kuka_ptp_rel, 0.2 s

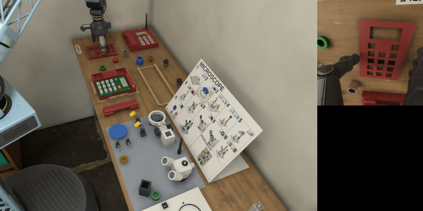R joints -19 54 10 85 -15 47 -27, 739 311 40, -4 -8 -100, 44 89 -9, 125, tips 0 -37 175, 30 112 167, 0 112 167, -30 112 166. Torso joints 492. Base. Camera 21 -802 933, 51 46 -72, 70 -71 5

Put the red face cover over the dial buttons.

PTP_REL {A1 -0.13, A2 0.98, A3 -0.16, A4 -0.22, A5 -0.15, A6 -0.76, A7 0.15}
GRIP(123.2)
SET_thumb({thumb_x 0.0, thumb_y 1.3, thumb_z -1.2})
